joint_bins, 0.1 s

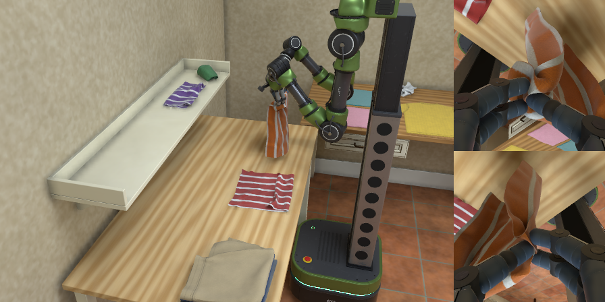R joints -4 -7 142 42 -104 161, 356 -96 325, -14 24 -96, -64 -77 -10, 0, tips 0 -5 142, 12 8 145, -12 7 145. L joints -10 -4 143 40 -104 166, 357 66 341, -14 -24 -96, 62 -78 10, 0, tips 0 6 141, 12 -8 144, -12 -8 144. Torso joints 751. Base. Camera 60 1904 1182, 25 -82 -51, -96 -27 -2

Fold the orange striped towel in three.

128 126 127 128 130 126 0 128 128 128 128 128 128 128 128 128 127 126 126 127 131 126 0 128 128 128 128 128 128 128 128 128 135 128 128 128
